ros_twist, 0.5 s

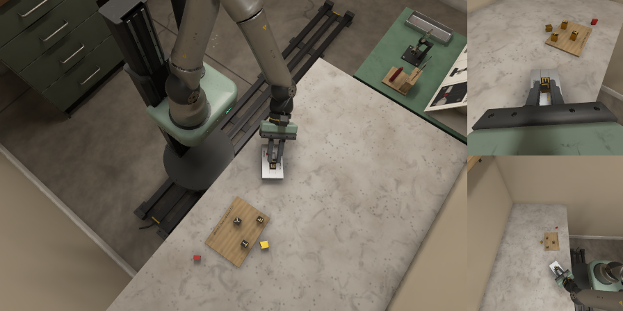R 425 4 911, 42 -66 -63, -80 -60 10, 19. Camera 518 -323 1790, -22 27 -94, 78 62 0

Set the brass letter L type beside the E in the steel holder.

twist: {linear: {x: 0.000, y: -0.010, z: -0.012}, angular: {x: 0.11, y: -0.14, z: 0.01}}
gripper: {position: 0.000}
